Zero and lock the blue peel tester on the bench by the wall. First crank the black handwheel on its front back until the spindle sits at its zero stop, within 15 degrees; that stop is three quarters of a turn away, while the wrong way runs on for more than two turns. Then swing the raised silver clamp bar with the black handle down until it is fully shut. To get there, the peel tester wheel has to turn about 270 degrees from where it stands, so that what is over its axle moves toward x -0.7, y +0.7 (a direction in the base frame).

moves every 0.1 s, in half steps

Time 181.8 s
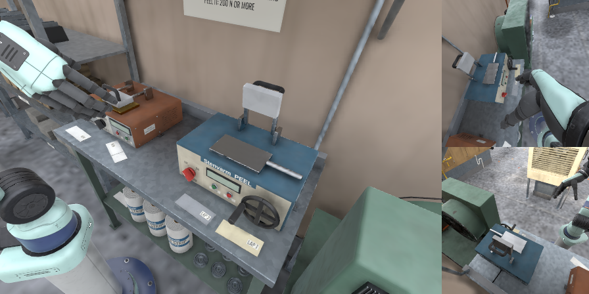C540 R438544343527567569572533439096t515488623i521606624m504606625r487607622l472604602e332554283

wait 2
Ri501500500r500489501l500498501
Ri502500500m501500500r500458494l502476507
Rm502500500r502436467l506446496
Rm502500500r503448447l507438468
Ri501500500r502475456l504461454
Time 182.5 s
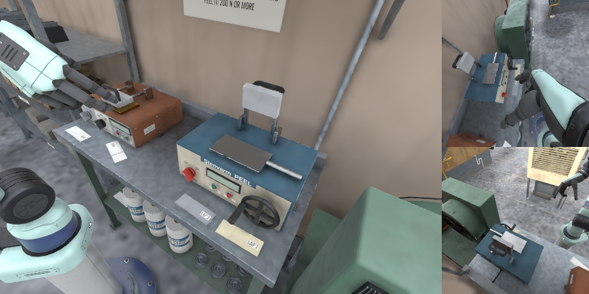C540 R438544343527567569572533439096t515488623i523606624m506606625r489543592l477551599e332554283

Rl502488462
hold
Rt500501500i500498501m500499500r500501495l501500494
R510504501498494498500t500503501i500496501m500498500
R524512499493484495500t500510503i500492503m500495501l500500497
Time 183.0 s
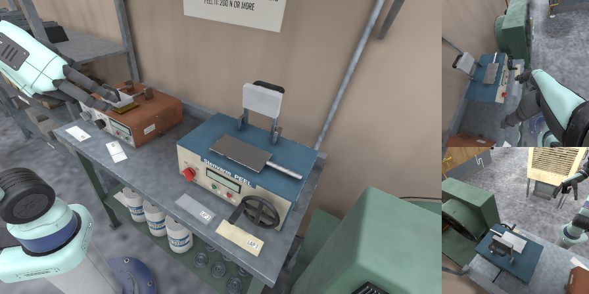C540 R438544343527567569573533439096t515489623i524604625m506606625r490540568l479539560e332554283

R540522499489472491500t500505501i500496500m500495500l500500499
R550530497484464488500t500507501i500498500m500498500r500500499
R556536496484460484500t500516502i500494501m500493500r500500497l500500499e553514456
R560540496483458482500t500503500i500496500m500496500r500500499l500500501
R562544494483458480500t500500499m500496500
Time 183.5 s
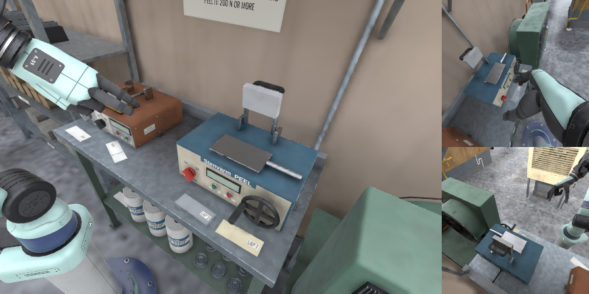C540 R447550343517572567587521455077t515504626i524595627m506597626r490540565l478539558e341556277

R562546494483458478500t500497498i500499499m500495500r500500501
R561552492485458476500t500502500i500501500m500498500
R563558489484460474500t500515501i500493501m500491500r500500498l501500498e559540443
R567566487486464472500t500505500i500495500m500495500r500500501l501500500e557548442
R571574484484468468500t500507499i500491499m500488499r500500501e553554444
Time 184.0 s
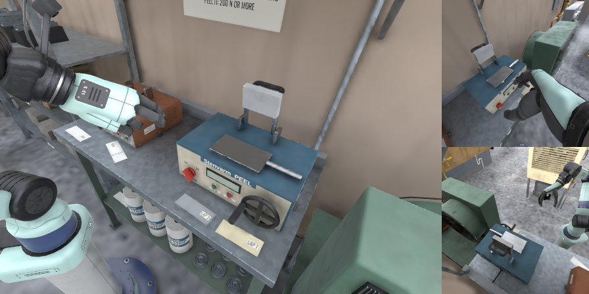C540 R460561341510577563598503481064t515510626i523589626m506590626r490540565l479539559e352562266

R572586482483476464500t500504499i500493499m500488500l500500501e538554450
R576598478482484460500t500508500i500491500m500488500
R573604476482498458500t500510500i500488500m500489500
R567604475482510458500t500509500i500489500m500495500
R557598476482522460500t500503500i500495500m500496500e446450548
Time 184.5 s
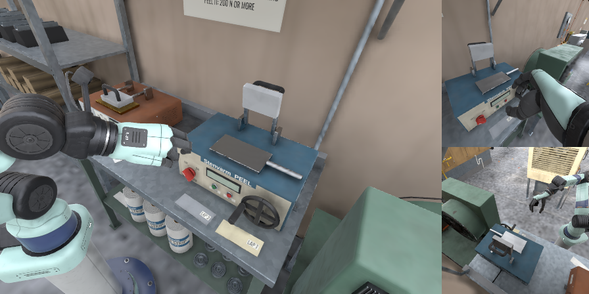C540 R475580336525580555597475492040t515519625i523575626m506573625r490540566l479539560e356570259

R549592475483530464500t500503500i500497500e435402600
R536574481486530472500t500507498i500495499m500495499r500500499l500500499e440376633
R522554487491524479500t501516496i499491498m500491497r500500497l501500497e454376648
R513532492494518487500t500500499i500499500m501500500r501500500l501500500e467388658
R507520495495514491500t500495501i500503501r500500501l500500501
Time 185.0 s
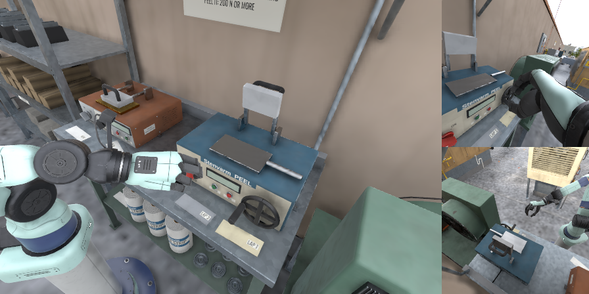C540 R483593332549577541587456479021t516531622i523567624m506566624r490540564l479539558e346550282

R508522497495512493500m500505502
R508522497495512495500
R512530496495512495500
R514532496495514493500
R515538492493518491500
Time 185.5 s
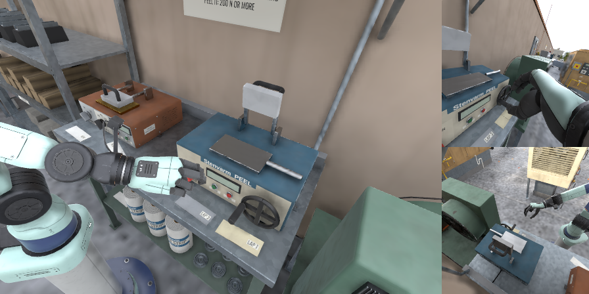C540 R485597332555576534583451474034t515522624i523571626m506571626r490540566l478539560e347533320

R517538490493522491500
R518540487492526489500
R518542487490528489500
R520546487488532487500
R518548485486534488500
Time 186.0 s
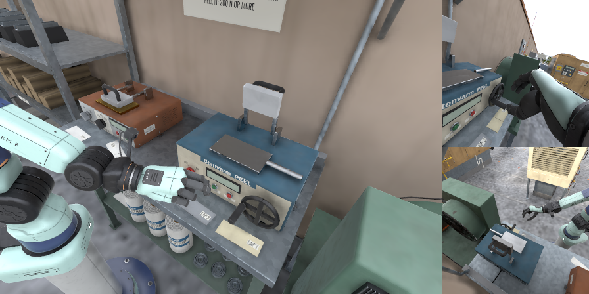C540 R489605330565573519574443464034t515522624i523571626m506571626r490540566l478539560e357530335

R518548485486534490500
R512538486489526493500
R507524491494516497500
hold
hold
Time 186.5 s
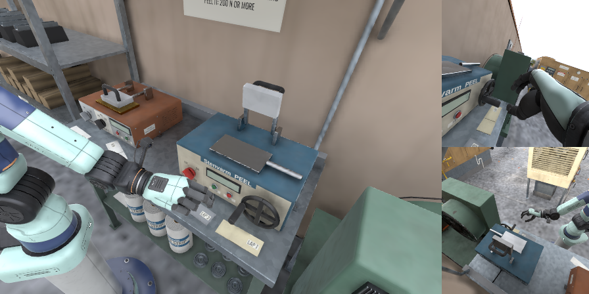C540 R492612327571571504565437457034t515522624i523571626m506571626r490540566l478539560e367529336

hold
hold
R523518507
R547538516t500501500i500499500m500499500
R576562524500502500500
R590574526i500498500
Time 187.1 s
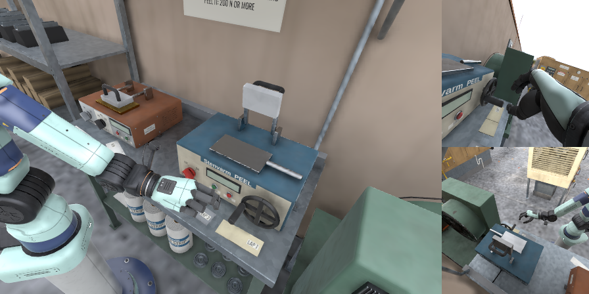C540 R497616328571571503565437456033t515523624i523571626m506571626r490540566l478539560e376530337

R596582525i500499500
R594582520m500499500e647538510
R579572513t500501500
R562558508500502500500t500504500i500494500m500495500
R541538504m500495500
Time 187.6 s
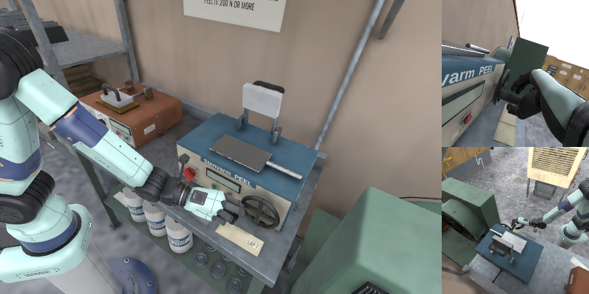C540 R515631332571571503564437456029t515524624i523569626m506569626r490540566l478539560e404536340

R525524503t500504500i500494500m500494500
Rt500504501i500494500m500494500
R504510501t500504501i500494500m500494500
R502508500t500504500i500494500m500494500
R502510500t500500499i500493499m500494499
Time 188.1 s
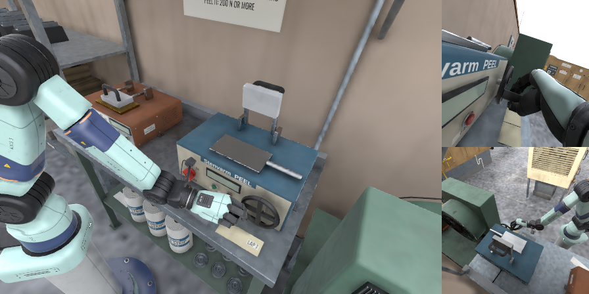C540 R518634333571571502564437456015t515529625i523559626m506559626r490540565l478539560e409538340

R502514500i500498499m500494499
R504522497m500495499
R507532495m500496500
R513542490t500502500m500501500
R520546485t501509498i499495498m500498498r500501500l501500499
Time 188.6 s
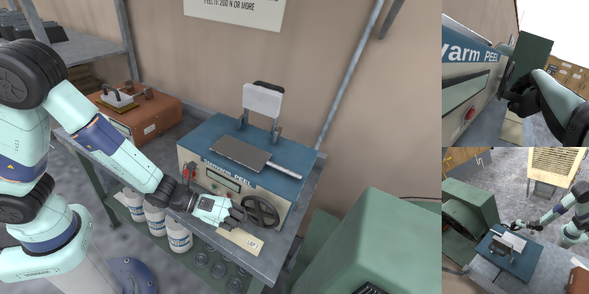C540 R519639332571571502564437455013t515528624i524559626m506554625r490540565l478539560e413540340

R528546482t501517495i499491497m500495496r500500497l501500497
R533540477t502520494i498489496m499491496
R537532473i498489496r500500497l501500497
R540524470m500494498r500501498l501501498
R544516466m500497499r500501498l501501498
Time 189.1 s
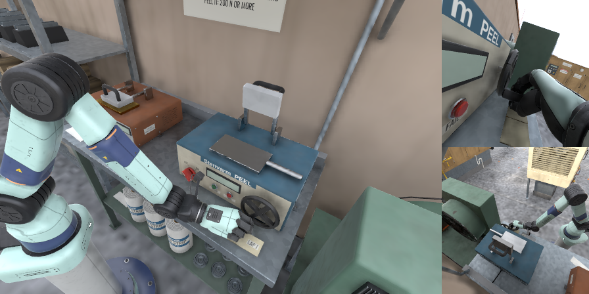C540 R525646328570571501564437456004t514533624i523555624m505549623r490541557l479539555e422546339

R545506463r499501499l500501498
R545494463t504517494i499494498m500501500r499501499l500500498
R544482466t504518494m500499499l500500498
R542472466i499497499l500501498
R538458471
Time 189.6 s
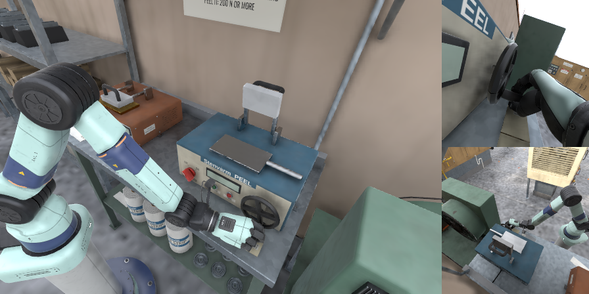C540 R533646322570571501564437456003t514531624i523552623m506547621r490543554l478540552e426549337

R533450475
R524442483l500501499
R516440488i500494498
R505438495m500497498
R498438502i499492497
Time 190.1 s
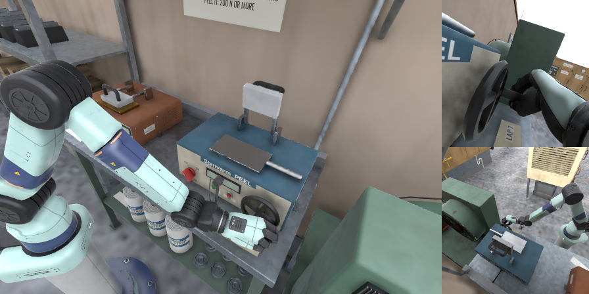C540 R539636318571570501564437456003t514534623i524556625m506548622r490543555l478542551e422546335

R489440510
R482442515t505515495
R475450522
R469454526
R464462531
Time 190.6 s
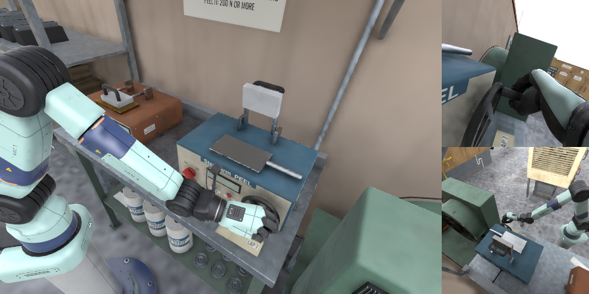C540 R536626319571570501563437455001t515535623i524555625m506548622r490543555l478542551e414541337

R460470534
R462478533
R464486533
R470492528
R475494526t503510497i499494498r500500501
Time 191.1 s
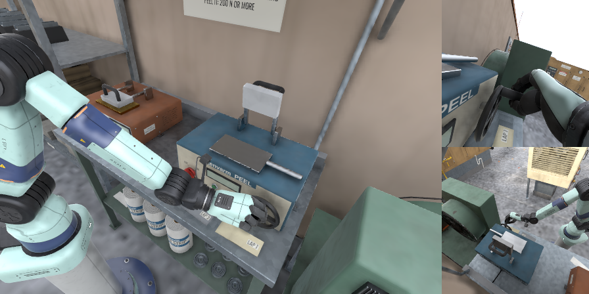C540 R529622324571570501563437455001t514535623i523555625m506547621r490543555l478542551e406537338

R484494516t501504499i500498499m500499499
R491492511t500499500i500501500m500501500r500500499
R493490509t500496500i500501499m500502499r500500499
Rt500494500i499502499m500503499
Rt501486500i500511499m500517500r500498504l501499504
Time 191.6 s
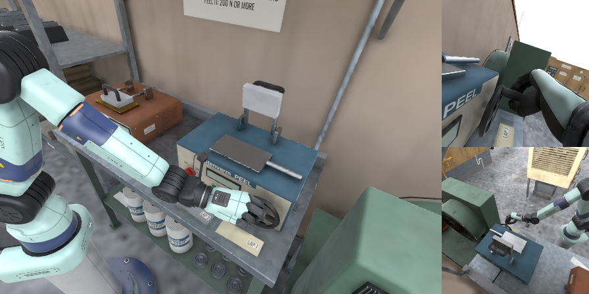C540 R527621325571571502564437455010t514532623i524561625m506554624r490543555l478542551e405537339

Rt501487501i500512499m500520500r500499504l500499503
Rt500494501i500511500m500520500r500498507l501498506
Ri500503500m500508501r500499503l500500503
Rm500499501r501497504l500500503
R498498500i500498500m500495501r500499503l500500502
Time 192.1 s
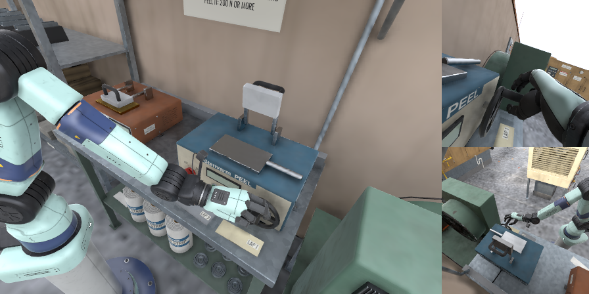C540 R527621326571571502564437456035t515522624i524572625m506574624r490540562l478540556e404536339

R484480504t500501500r500499503
R469458508498498500500r500501503l501499502
R451432523492496501500
R441416538482490504500
R435404559473486506500
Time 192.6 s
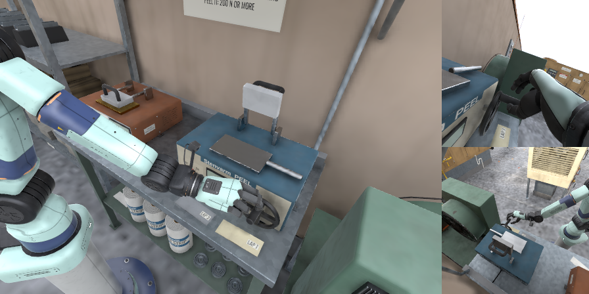C540 R521612328570571501565436459032t515523624i524571625m506570625r490540566l479539559e393533339

R437402573465480509500
R443404586461478509500
R449408596459476510500
R454412603457476510500
R461414610457476510500
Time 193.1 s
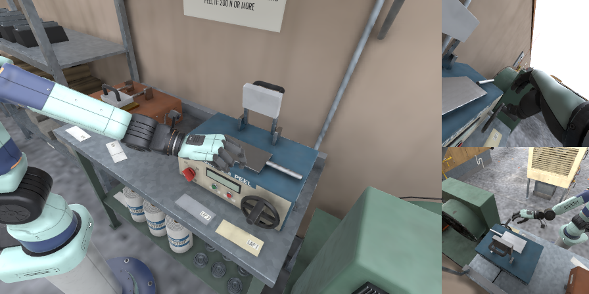C540 R509593345567574492573433486032t515523624i524571625m506570625r490540566l479539559e371529337

R467418615457476512500
R474422619457476512500
R480426622457476510500
R489428625457476510500
R497432628457476510500
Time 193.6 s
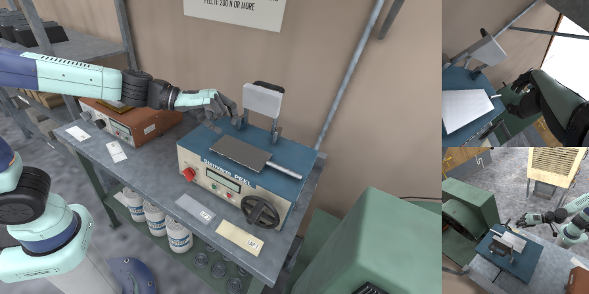C540 R504578368564575480577439517032t515523624i524571625m506570625r490540566l479539559e365529335

R507438628457478510500
R518444629457478510500
R527450625459478510500
R536458614463478509500
R539466596467482509500
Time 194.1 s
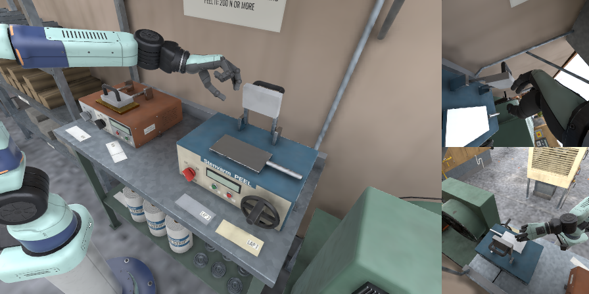C540 R507566392562572469576453544032t515523624i524571625m506570625r490540566l479539559e376530341

R531480564478486505500
hold
R507496509496496501500
hold
R500500500
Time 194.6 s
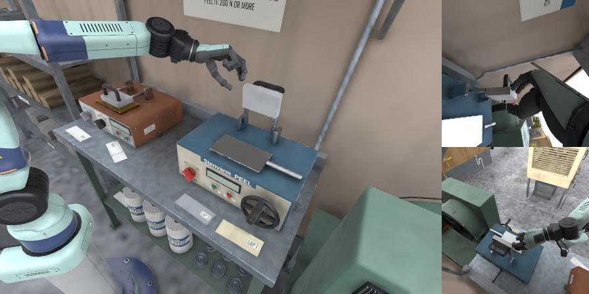C540 R511563400562570466575459553032t515523624i524571625m506570625r490540566l479539559e382531344

R500500500
Rt500498501i500503501m500501501
Rt500485502i500519500m500511501r499500506l500500502
Rt498465498i499536495m500529498r498508527l500500517
Rt498452487i498550484m498545490r496544548l497519540
Rt499457482i497537485m498547483r496579537l493561539
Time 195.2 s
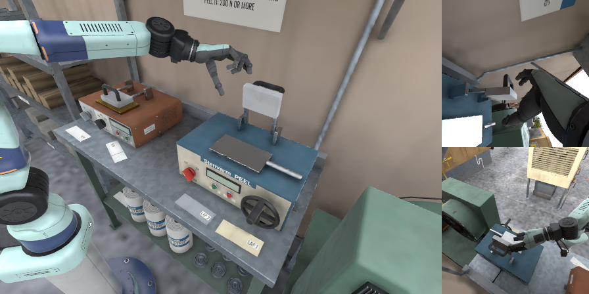C540 R511563400563570466575459553096t513484621i523614617m506606621r486560607l478545589e382531344

Rt499472484i498524487r495581512l488583509
Rt502487489i499510493m499517490r501548494l492564489
Rr503519491l499529483
Rr503507495l501509490
R510502503l501505494
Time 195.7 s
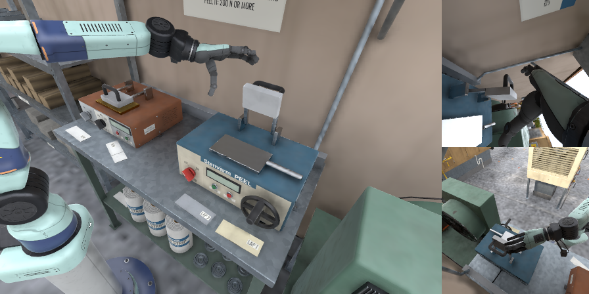C540 R511563400563570466574459553096t515464606i521630607m504631608r487629606l470622587e382531344

R529504508r500503498
R553510515
R567516521
R574524522t500502502i500499501m500499501r500498502l501499502
R576534522t500507506i500496503m500497502
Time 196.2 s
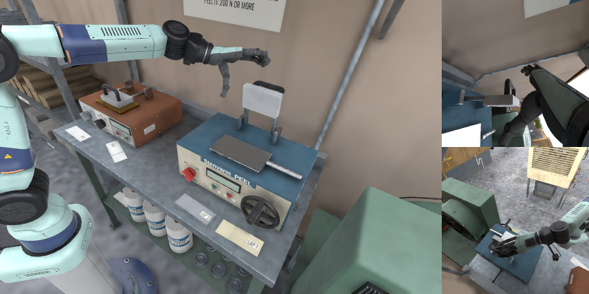C540 R522566404562570466575460553096t515464607i521629607m504630608r487630606l470624585e390533349

R569546519t500504505i500495505m500495505r500495505l501496505
R561558516t500503504
R545564508t500502502i500496504m500495504r500494505l501497504
R528566498t500503502i500496504m500495504l501497504
R511556488
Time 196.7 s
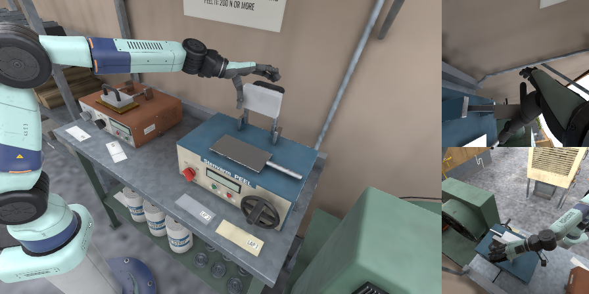C540 R532577406562570466575460553096t515469612i521623614m504623615r488623612l471619590e401537354

R495542478t500502500i500497501m500499500r500495503l501495505
R485524468t500503501i500497501
R476510461502500498500t500504502i500496501m500498500r500500499l500502498
R471502451t500504503i500497502r500496503l500498502
R464500442503502495500t500504503i499496502m500498502r500499501
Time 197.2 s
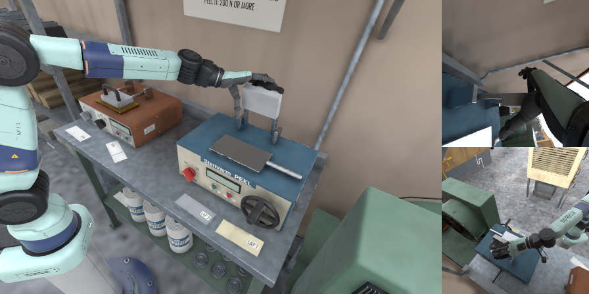C540 R529581400563570466574459553096t516474615i522620615m504620615r488623612l472615594e397535352

R458504431505502495500t500503502m500499501r500498501
R453514424507502493500t500504502i499495503m500499501r500495502l500498501
R451522420507502493500t500496498i499502499m500501500r500499500l500505496
R450532418507500493500
R451542420507500493500i498503498r499499500
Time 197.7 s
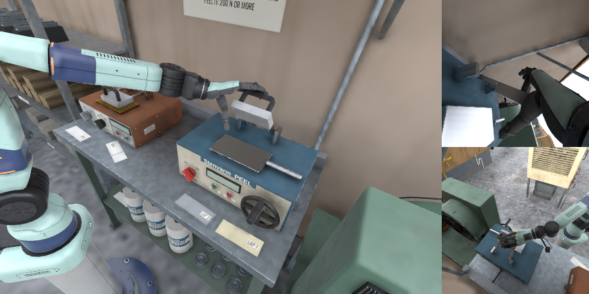C540 R520584386567567468572453552096t515473615i522622614m504621616r488623612l472617592e385531346

R453550424505500493500
R456558429505502493500
R461566437505502493500i499499501r500498501
R466568444507502493500i499498502r500498501
R471568453
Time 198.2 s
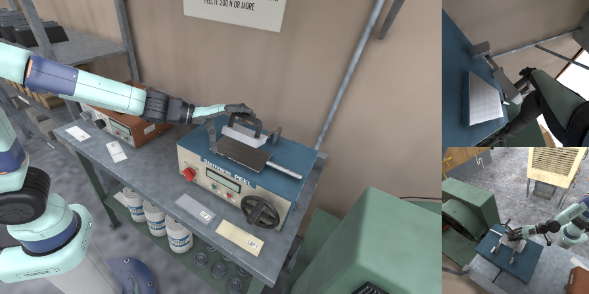C540 R512596374570565470569448550096t515472614i521623614m504621616r487622612l472618591e379530341

R477564463505500495500i499497502r500498500
R482558472505500495500r501500500
R487552478r500501500
R490542485i500498501
R492530489502500498500
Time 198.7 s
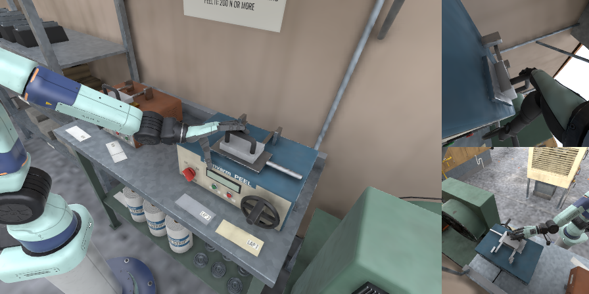C540 R508606369572564472568444548096t515472614i520622614m504621616r487622612l472618591e380530341

R495520495i501499500
hold
Ri500495503
Rr501498501
Ri500494504r501497501
R499506494t500497498i501496502m500504497r501500498l499503497
R499480492
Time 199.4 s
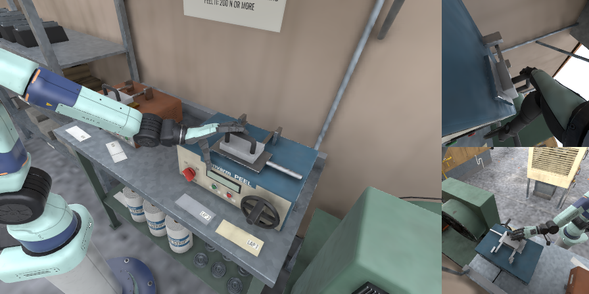C540 R508606369572563472568444548096t516471613i521624612m504623615r488624610l471619590e381530341

R498448484t500496497i501500499m500507495r501504495l498505494
R498410468t500496496i500502497m500505495r500506495
R495388452t499495494i499506495m500505495r500506495l499504495
R492386428i499506495
R490396411t500497497
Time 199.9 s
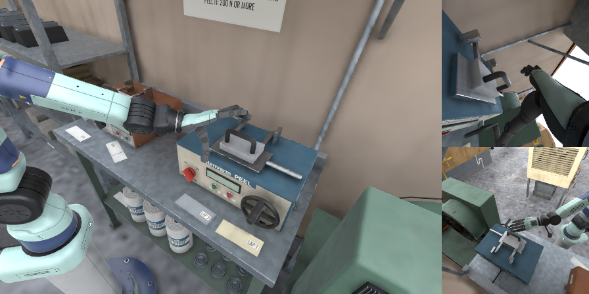C540 R507589360572563472568444548096t515464607i521628608m504630608r488630604l469625583e370529337

R489416403t500499499
R490438409i500501500
R493464432
hold
hold
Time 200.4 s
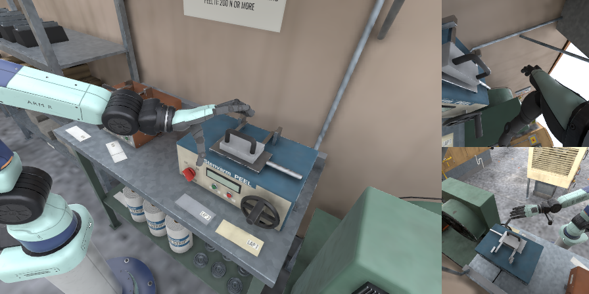C540 R506579346572563472568444548096t515464606i521630607m504630608r488630604l469625583e361529334

hold
R500500498
hold
hold
hold
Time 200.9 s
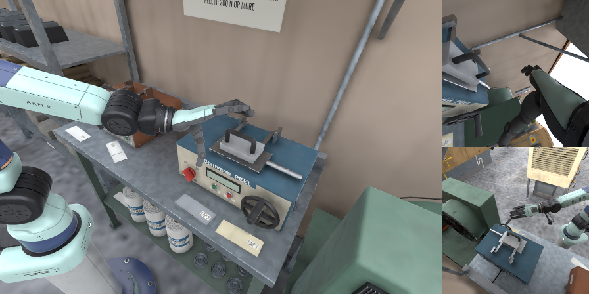C540 R506579346572563472568444548096t515464606i521630607m504630608r488630604l469625583e360529334

hold
hold
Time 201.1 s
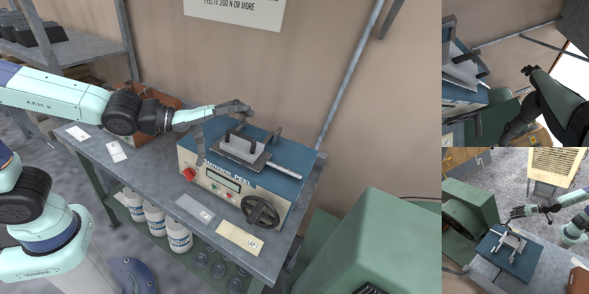C540 R506579346572563472568444548096t515464606i521630607m504630608r488630604l469625583e360529334

hold
hold
hold
hold
hold
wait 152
done
